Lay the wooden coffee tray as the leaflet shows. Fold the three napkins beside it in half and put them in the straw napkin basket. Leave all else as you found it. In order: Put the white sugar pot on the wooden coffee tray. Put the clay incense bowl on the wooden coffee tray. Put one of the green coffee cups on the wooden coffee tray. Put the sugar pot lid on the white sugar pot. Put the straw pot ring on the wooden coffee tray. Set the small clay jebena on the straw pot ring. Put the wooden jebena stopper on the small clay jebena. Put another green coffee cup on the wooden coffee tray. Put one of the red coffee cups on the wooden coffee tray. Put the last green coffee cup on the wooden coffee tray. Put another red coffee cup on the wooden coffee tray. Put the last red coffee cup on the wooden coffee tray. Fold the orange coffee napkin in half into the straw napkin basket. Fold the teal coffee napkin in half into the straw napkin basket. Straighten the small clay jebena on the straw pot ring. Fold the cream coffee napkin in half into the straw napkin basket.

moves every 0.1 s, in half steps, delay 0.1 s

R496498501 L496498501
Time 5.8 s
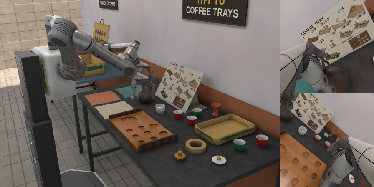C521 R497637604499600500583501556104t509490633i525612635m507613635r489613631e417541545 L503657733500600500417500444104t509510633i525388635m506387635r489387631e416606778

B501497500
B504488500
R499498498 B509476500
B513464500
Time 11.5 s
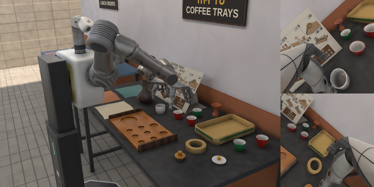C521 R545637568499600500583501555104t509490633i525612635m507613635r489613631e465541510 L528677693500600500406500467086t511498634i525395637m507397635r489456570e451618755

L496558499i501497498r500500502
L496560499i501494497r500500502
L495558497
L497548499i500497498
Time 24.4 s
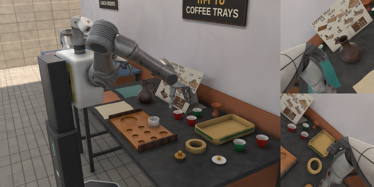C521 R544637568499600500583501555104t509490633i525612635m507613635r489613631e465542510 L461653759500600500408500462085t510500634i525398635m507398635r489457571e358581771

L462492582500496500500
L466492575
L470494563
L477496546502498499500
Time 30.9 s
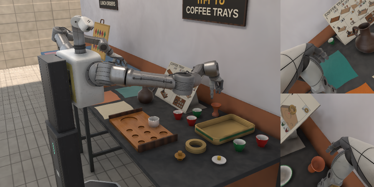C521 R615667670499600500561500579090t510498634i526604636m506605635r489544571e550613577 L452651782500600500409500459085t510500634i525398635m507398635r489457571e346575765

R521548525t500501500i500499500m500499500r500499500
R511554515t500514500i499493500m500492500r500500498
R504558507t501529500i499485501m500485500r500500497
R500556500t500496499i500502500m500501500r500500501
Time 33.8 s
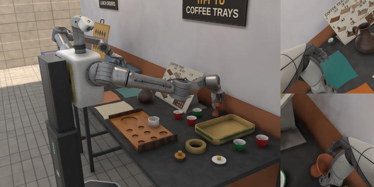C521 R620689676500600500561500579066t512511634i525595636m506590635r489543571e547625589 L452651782500600500409500459085t510500634i525398635m507398635r489457571e345575765

Rt501505500i500497500m501495500
Ri500497500m501495500
Rt501504500i500496500m500495500
Rt501504500i500496500m500495500
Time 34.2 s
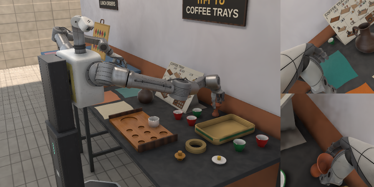C521 R620689676500600500561500579056t513515634i525591636m507584635r489543571e547625589 L452651782500600500409500459085t510500634i525398635m507398635r489457571e345575765

Rt500499500i500496500m500499500
Ri500496500
Ri500495499
Ri500495500
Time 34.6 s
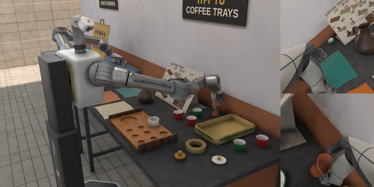C521 R620689676500600500561500579054t513514634i525586636m507583636r489543571e547625589 L452651782500600500409500459085t510500634i525398635m507398635r489457571e345575765

Ri500495500
Ri500496500
Ri500495500
Ri500495500
Rt500505500i500499500m500498500
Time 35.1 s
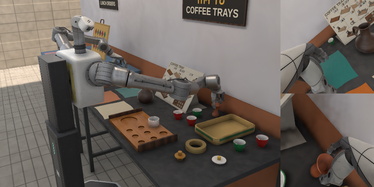C521 R620689676500600500561500579052t513514634i525580635m507583635r489543571e547625589 L452651782500600500409500459085t510500634i525398635m507398635r489457571e345575765

Rt501511499i500498499m500496499r500500497
Rt501512499m500496499
Rt501510499i499495499m500495499r500500497
Rt500508500i499494500r500500497
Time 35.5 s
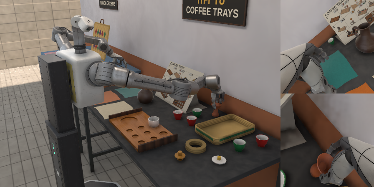C521 R620689676500600500561500579048t513517634i526581635m507582635r489543569e547625589 L452651782500600500409500459085t510500634i525398635m507398635r489457571e345575765

Rt500507500r500500497
Rt500508500i500494499r500500497
Rt500509499r500501497
hold
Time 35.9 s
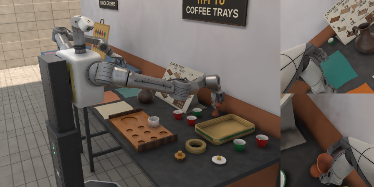C521 R620689676500600500561500579048t513516634i526580636m507581635r489543566e547625589 L452651782500600500409500459085t510500634i525398635m507398635r489457571e345575765

R497494497t500509499r500501497
R496480495t500509499r500501497e504486499
R496462495t500508499
R494442494t500508499r500501499
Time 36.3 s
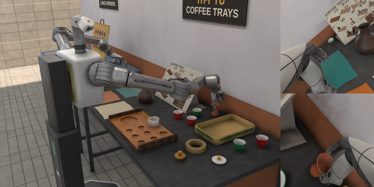C521 R619688676500600500561500579048t513516634i526580635m507581635r489545562e548624589 L452651782500600500409500459085t510500634i525398635m507398635r489457571e345575765

R489430491t500508499r500502499
R482420483500502500500t500509500
R471424472t500509500
R459442453500504500500t500509500
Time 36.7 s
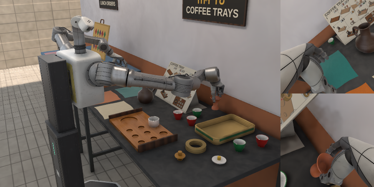C521 R617674675501600500562500579048t513516634i526580635m507581635r489547560e549618583 L452651782500600500409500459085t510500634i525398635m507398635r489457571e345575764

R449462441501504502500t500509499e495476422
R444480432501506502500e488482415
R440490429e485486418
R438494430499504503500
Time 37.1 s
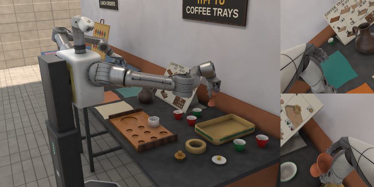C521 R608665664501600500564499577048t513516634i526580635m507581635r489547560e548613566 L452651782500600500409500459085t510500634i525398635m507398635r489457571e345575764

R438496430499506503500
R438496430499506503500
R442496433501506502500
R449496441501504502500
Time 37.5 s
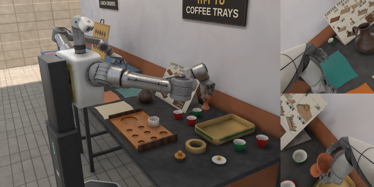C521 R595664650501600500567499574048t513516634i526580635m507581635r489547560e543610548 L452651782500600500409500459085t510500634i525398635m507398635r489457571e345575765

R458496451
R469496464499502503500
R477498476
R487500487501502502500
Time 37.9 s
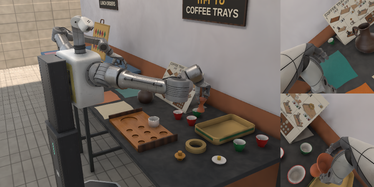C521 R586663640501600500569499572048t513516634i526580635m507581635r489547560e538606537 L452651782500600500409500459085t510500634i525398635m507398635r489457571e346576765

hold
R499498498
hold
L502500499
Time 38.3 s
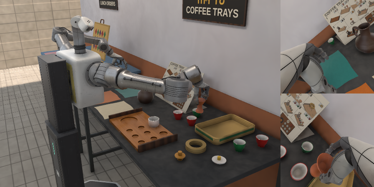C521 R585664638500600500570500572048t513516634i526580635m507581635r489547560e537606536 L452651782500600500409500459085t510500634i525398635m507398635r489457571e346576765

L514502504500498500500
L533506510500494500500
L553510518500492500500
L566514522500490500500e567534537
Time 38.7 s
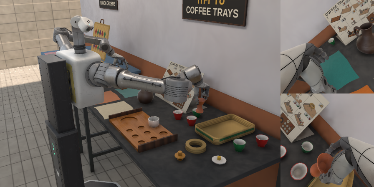C521 R585663638500600500570500572048t513516634i526580635m507581635r489547560e537606536 L455652783500600500410500457085t510500634i525398635m507398635r489457571e349578767

L578516526500490500500e582536538
L585516526502490499500
L587516528502488499500
L587516528502488499500
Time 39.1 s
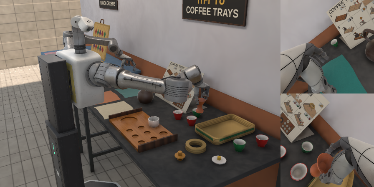C521 R585664638500600500570500572048t513516634i526580635m507581635r489547560e537606536 L471656789500600499413499451085t510500634i525398635m507398635r489457571e364585774

L587518528502488499500
L587518528502488499500
L588518530502488499500
L588516530502488499500
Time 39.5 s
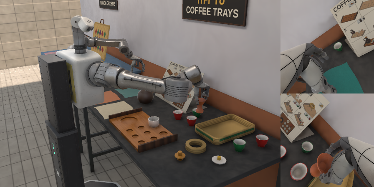C521 R585664638500600500570500572048t513516634i526580635m507581635r489547560e537606535 L490660795499600499417499444085t510500634i525398635m507398635r489457571e383593778

L585518528502488499500
L587520528504488499500
L587522526504490499500
L585526522501492497500
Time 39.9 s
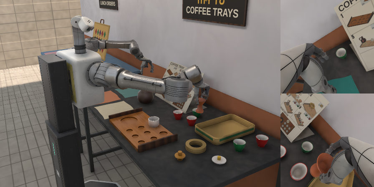C521 R585664638500600500570500572048t513516634i526580635m507581635r489547560e537606535 L509664801499600499423499437085t510500634i525398635m507398635r489457571e403600778

L584532518501494497500
L581536515504496499500
L571532510504498499500
L555528507
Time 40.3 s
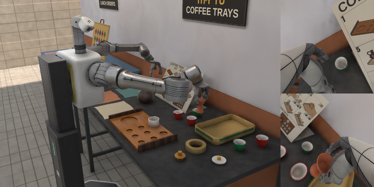C521 R585664638500600500570500572048t513516634i526580635m507581635r489547560e537606535 L527671805499600499426498433085t510500634i525398635m507398635r489457571e423606773

L537520504
L524514502
L511506501
hold
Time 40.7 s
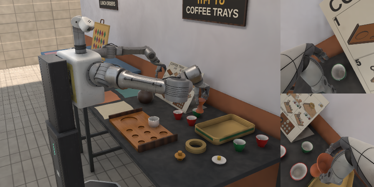C521 R585664638500600500570500572048t513516634i526580635m507581635r489547560e537606535 L537676806499600499426499433085t510500634i525398635m507398635r489457571e435610767

hold
hold
hold
L496498501
hold
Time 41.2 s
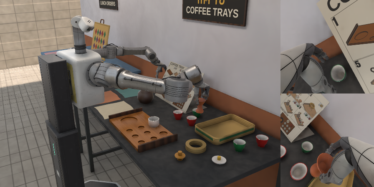C521 R585664638500600500570500572048t513516634i526580635m507581635r489547560e537606535 L537676807500600500426500433085t510500634i525398635m507398635r489457571e435611767

hold
L500506500
L504518501
L509532501
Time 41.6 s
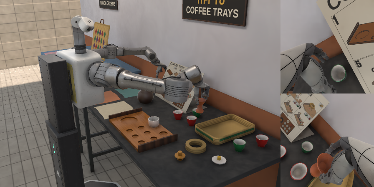C521 R585664638500600500570500572048t513516634i526580635m507581635r489547560e537606535 L538677807500600500426500433085t510500634i525398635m507398635r489457571e436611766

L513540502
L513548502
L509552501
L502550499
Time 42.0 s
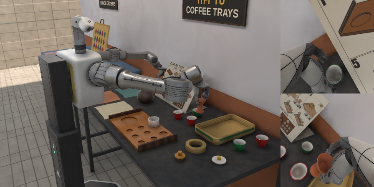C521 R585664638500600500570500572048t513516634i526580635m507581635r489547560e537606535 L541687808499600499426499433085t510500634i525398635m507398635r489457571e441616762

L497540499
L497528499
L496520499
L495510497
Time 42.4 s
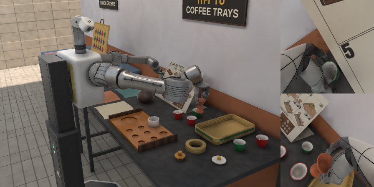C521 R585664638500600500570500572048t513516634i526580635m507581635r489547560e537606535 L541695808499600500426499433085t510500634i525398635m507398635r489457571e445622758

L495502497
hold
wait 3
L495496497
hold
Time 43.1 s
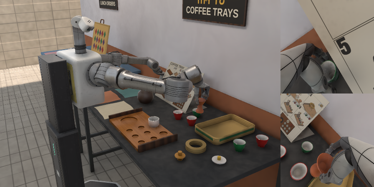C521 R585664638500600500570500572048t513516634i526580635m507581635r489547560e537606535 L541696808500600500426500433085t510500634i525398635m507398635r489457571e445623758

hold
L495496497t500498500i500502500m500502500
Lt501495500i500505500m500505500
Lt501495500i500505500
Lt501495500i500505500m500505500
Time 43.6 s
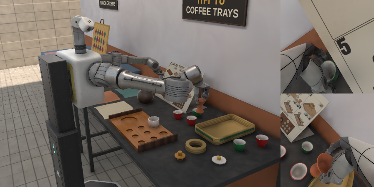C521 R585664638500600500570500572048t513516634i526580635m507581635r489547560e537606535 L541696808500600500426500433079t511497634i525402635m507402635r489457571e445623758

Lt501495500i500505500m500505500
Lt501495500i500505500m500505500
Lt501495500i500505500m500505500
Lt501495500i500505500m500505500
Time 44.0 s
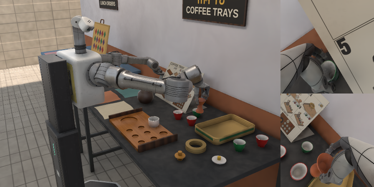C521 R585664638500600500570500572048t513516634i526580635m507581635r489547560e537606535 L541696808500600500426500433067t512491634i525408635m507408635r489457571e445623758

Lt501495500i500505500m500505500
Lt501496500i500505500m500505500
Lt501496500i500505500m500505500
Lt501496500i500505500m500505500
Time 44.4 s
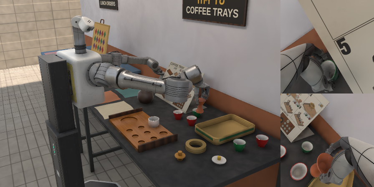C521 R585664638500600500570500572048t513516634i526580635m507581635r489547560e537606535 L541696808500600500426500433055t513486634i525414635m507414635r489457571e445623758

Lt501496500i500505500m500505500
Lt500501500i500505500m500500499
Lt500499500i501500500m500501500
Lt500494500i500501500m500503500r500500499
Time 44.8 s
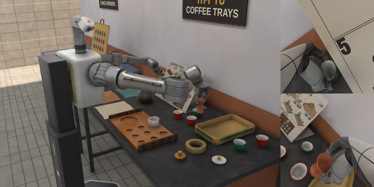C521 R585664638500600500570500572048t513516634i526580635m507581635r489547560e537606535 L541696808500600500426500433052t513485634i525419636m507416635r489457571e445623758

Lt501489499i500502499m500505499r500500497
Lt501490499i499503499
Lt501490499i499505499m500505498r500500497
Lt501491499r500500497
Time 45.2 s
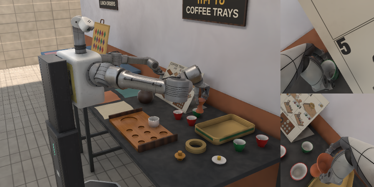C521 R585664638500600500570500572048t513516634i526580635m507581635r489547560e537606535 L541696808500600500426500433050t513483634i526418635m507417635r489457568e445623758

Lt500491499r500500497
Lt500491499m500505499r500500497
hold
L495494497t500491499r500499497
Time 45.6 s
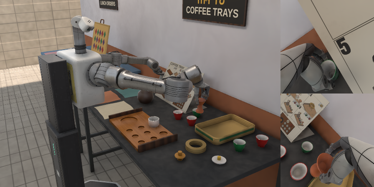C521 R585664638500600500570500572048t513516634i526580635m507581635r489547560e537606535 L541696808500600500426500433049t513483634i525418635m507417635r489457565e445623758

L493482498
L491464497
L491444497t500491499r500499498
L487428498
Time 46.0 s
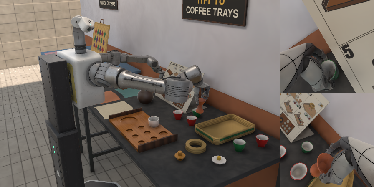C521 R585664638500600500570500572048t513516634i526580635m507581635r489547560e537606535 L541692808500600500426500433049t513483634i525418635m507417635r489456562e443621760

L477418495499500498500
L464418493t500491499r500498499
L449424492500498500500
L435434490
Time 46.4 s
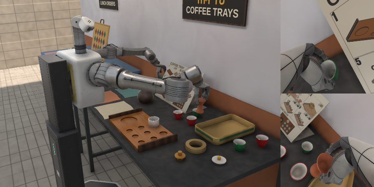C521 R585664638500600500570500572048t513516634i526580635m507581635r489547560e537606535 L536676807501600501426501433049t513483634i525418635m507417635r489454560e434611767

L423446490498498501500
L416454488498498501500
L414460489498496501500
L414462489t500491499
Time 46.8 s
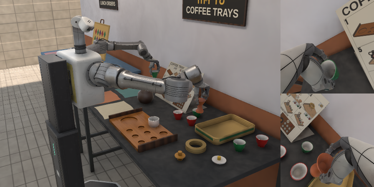C521 R585664638500600500570500572048t513516634i526580635m507581635r489547560e537606535 L520665805501600501427501431049t513483634i525418635m507417635r489453560e417602775

L414462489t500491499
L413462487498498501500t500491499
L413462487498496501500t500491499
L413462487t500491499
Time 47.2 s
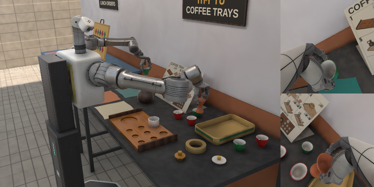C521 R585664638500600500570500572048t513516634i526580635m507581635r489547560e537606535 L502657802501600501429502430049t513483634i525418635m507417635r489453560e399595778

L416460488t500491499
L418460488499498503500t500491499
L427466489t500491499
L438472491498498501500t500491499
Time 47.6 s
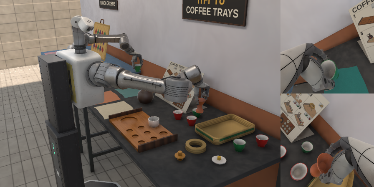C521 R585664638500600500570500572048t513516634i526580635m507581635r489547560e537606535 L485650800501600501430501429049t513483634i525418635m507417635r489453560e382588778

L454480494498498501500t500491499
L466484494t500491499
L482490498t500491499
L493496498t500491499m500505500
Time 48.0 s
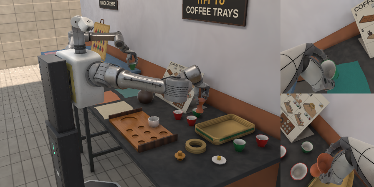C521 R585664638500600500570500572048t513516634i526580635m507581635r489547560e537606535 L476646799501600501431501428049t513483634i525418635m507417635r489453560e372584776

Lt500491499
Lt500491499
Lt500491499m500505499
Lt500491499
Lt500491499
L501498497t500491499
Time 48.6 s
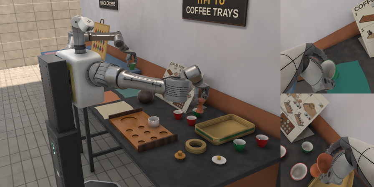C521 R585664638500600500570500572048t513516634i526580635m507581635r489547560e537606535 L476646799500600500431500428049t513483634i525418635m507417636r489453560e371584776

Lt500491499
Lt500491499
Lt500491499
Lt500491499
Lt500491499 B496501500
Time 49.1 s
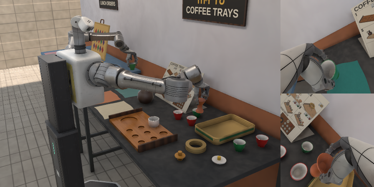C521 R585664638500600500570500572048t513516634i526580635m507581635r489547560e537606535 L477646799500600500431500428049t513483634i525418635m507417636r489453560e372584776

Lt500491499 B486504500
Lt500491499 B471508500
Lt500491499 B457512499
Lt500491499 B448515499
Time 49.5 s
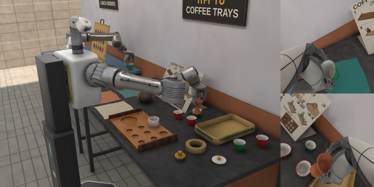C521 R578665636499600500570500572048t513516634i526580635m507581635r489547560e531606533 L470647796500600500431500428049t513483634i525418635m507417636r489453560e365584774

Lt500491499 B445516499
Lt500491499 B447515500
Lt500491499 B454513499
L507502502t500491499 B466510499
